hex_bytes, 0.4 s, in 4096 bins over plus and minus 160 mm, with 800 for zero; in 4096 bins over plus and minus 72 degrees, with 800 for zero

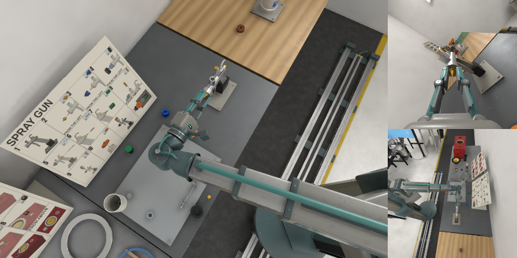R 29 693 337, 53 0 85, 49 81 -31, 16. Base. Camera 856, 0 95 32, 100 0 0

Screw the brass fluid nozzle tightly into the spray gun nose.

8008008007FE7FBCD8FFF800800800
